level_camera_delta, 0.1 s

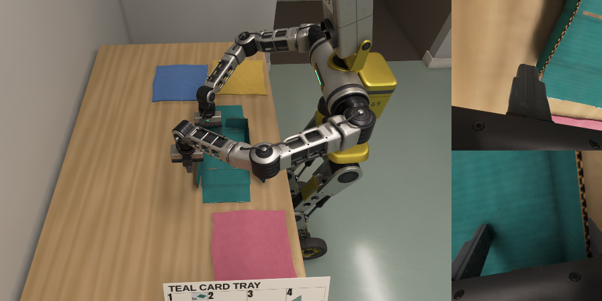R -70 1113 933, 4 97 -26, -100 3 -5, 81. L -135 1027 712, 0 100 -1, 100 0 5, 0. Base. Camera 1128, 0 79 61, 100 0 0

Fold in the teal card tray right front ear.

R500510500500500503499 L499519500500500500500 B500500500
